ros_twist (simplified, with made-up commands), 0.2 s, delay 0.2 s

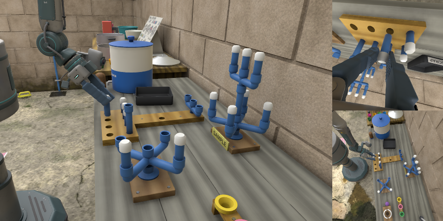R 419 -347 99, 54 -39 -75, 58 82 0, 22. Camera 101 -1097 401, 56 73 -40, 80 -60 2

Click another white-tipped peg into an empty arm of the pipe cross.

twist: {linear: {x: 0.011, y: -0.085, z: 0.117}, angular: {x: 0.00, y: 0.00, z: -0.03}}
gripper: {position: 0.000}
